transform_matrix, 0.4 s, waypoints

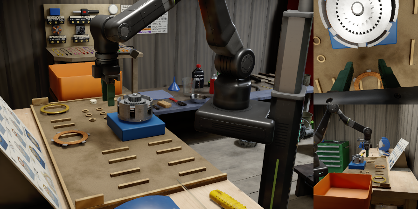R 343 464 1010, -1 -1 -100, -77 63 0, 45. Base. Camera -251 1359 1357, 41 -86 -32, -90 -43 2
matrix: -0.634 -0.774 -0.006 0.343 -0.774 0.634 -0.009 0.464 0.011 -0.001 -1.000 1.010; gripper: 0.045
base: 0.000 0.000 0.000

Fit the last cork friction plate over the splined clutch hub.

matrix: -0.634 -0.774 -0.001 0.406 -0.774 0.634 0.000 0.544 0.001 0.000 -1.000 0.961
